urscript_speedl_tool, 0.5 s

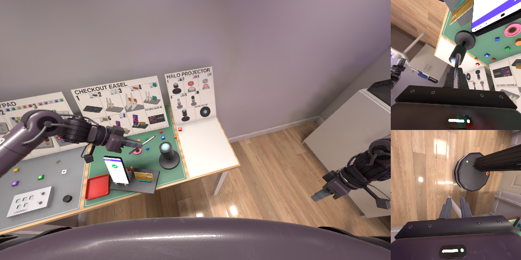R 470 625 132, -28 94 -20, -83 -34 -43, 20. L -229 530 308, 65 74 19, -58 32 75, 8. Base. Head 0 54. Camera 753, 0 81 58, 100 0 0

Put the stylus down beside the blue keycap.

speedl(in_tool([-0.001, -0.001, 0.000, 0.00, 0.00, 0.00]), a=5) # right
rq_move(209) # right
speedl(in_tool([-0.020, 0.142, 0.147, -0.03, 0.21, 0.68]), a=5) # left
rq_move(254) # left
set_base([0.000, 0.000, 0.000])
set_head([0.00, 0.00])
